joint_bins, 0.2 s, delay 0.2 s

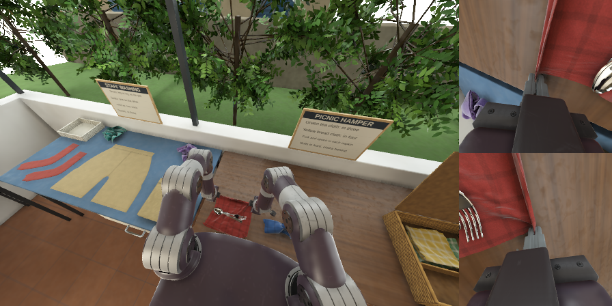R joints -24 69 31 82 1 -26 -65, 442 -23 22, 38 16 -91, 93 -6 37, 2. L joints 7 64 42 79 -3 -28 -97, 450 235 21, 40 3 -92, -92 4 -40, 6. Torso joints 882. Base. Head 15 48. Camera 20 22 956, 64 17 -75, 26 -97 0

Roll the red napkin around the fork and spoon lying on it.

128 126 128 130 128 129 128 41 127 126 128 130 131 129 126 41 128 128 128 128 128 128
